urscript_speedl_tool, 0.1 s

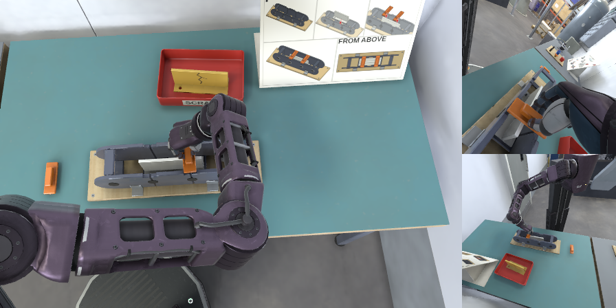R -110 870 316, -1 100 1, -100 -1 -8, 11, tips 13 25 104, 21 48 106, 4 49 105, -8 36 47, -18 35 43. Base. Camera 1006, -1 94 34, 100 1 0

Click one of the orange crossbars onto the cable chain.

speedl(in_tool([0.000, 0.000, 0.014, -0.01, 0.04, 0.13]), a=5)
rq_move(255)
set_thumb([0.000, 0.000, 0.000])
set_index([0.000, 0.000, 0.000])
set_middle([0.000, 0.000, 0.000])
set_ring([0.000, 0.000, 0.000])
set_little([0.000, 0.000, 0.000])
set_base([0.000, 0.000, 0.00])
